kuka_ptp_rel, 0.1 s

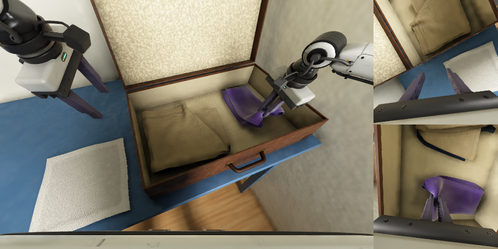R joints 93 57 -96 98 -94 77 -69, 525 -295 77, 19 4 -98, 91 36 19, 13. L joints 118 59 -99 121 -84 87 -28, 438 239 210, 29 0 -96, -96 0 -29, 71. Torso joints 315. Base. Head 0 52. Camera 146 0 478, 62 0 -78, 0 -100 0

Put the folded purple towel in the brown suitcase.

R: PTP_REL {A1 -0.20, A2 0.24, A3 -0.07, A4 0.19, A5 0.19, A6 0.14, A7 -0.09}
R: GRIP(7.9)
